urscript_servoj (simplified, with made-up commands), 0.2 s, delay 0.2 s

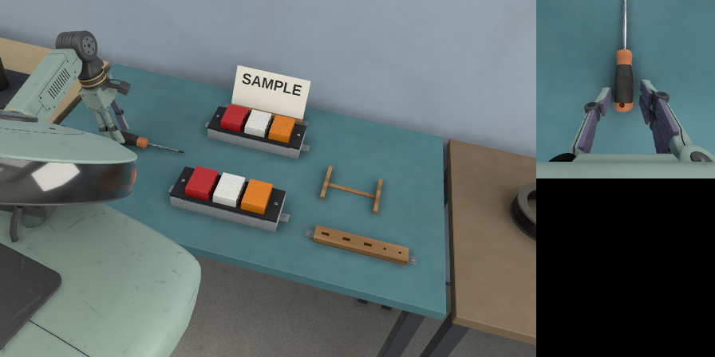R joints -75 95 80 63 72 100 83, 709 374 41, 8 -28 -96, -96 -27 0, 46. Torso joints 609. Base. Camera -64 -344 894, 67 25 -70, 43 -90 10
servoj([-1.3123, 1.6635, 1.4006, 1.0984, 1.2626, 1.7392, 1.4511])
rq_move(157)
set_torso([0.609])
set_base([0.000, 0.000, 0.0000])

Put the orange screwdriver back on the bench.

servoj([-1.2467, 1.7880, 1.3538, 0.8933, 1.2199, 1.8781, 1.5294])
